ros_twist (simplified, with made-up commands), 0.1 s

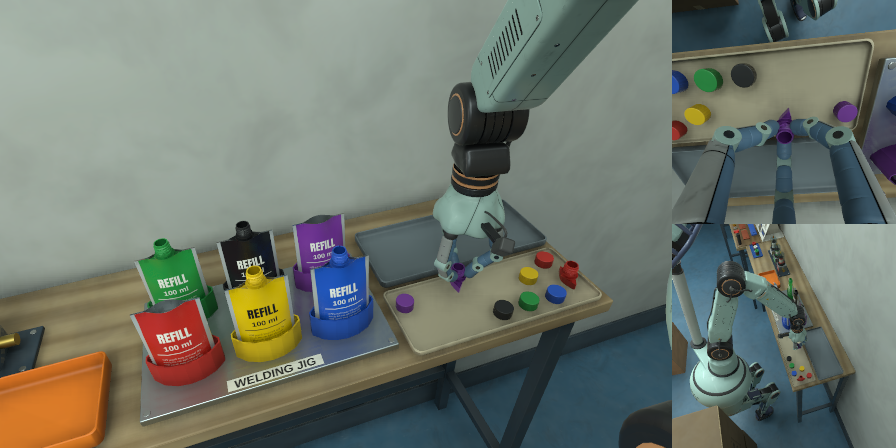R 307 -163 56, 0 0 -100, 83 55 0, 14, tips 0 -15 146, 14 8 146, -13 7 146. Camera 33 278 523, 63 -48 -61, -63 -78 -4

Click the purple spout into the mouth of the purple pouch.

twist: {linear: {x: 0.097, y: 0.097, z: 0.111}, angular: {x: 0.00, y: -0.01, z: -0.67}}
gripper: {position: 0.000}
thumb: {thumb_x: 0.000, thumb_y: 0.000, thumb_z: 0.000}
index: {index_x: 0.000, index_y: 0.000, index_z: 0.000}
middle: {middle_x: 0.000, middle_y: 0.000, middle_z: 0.000}
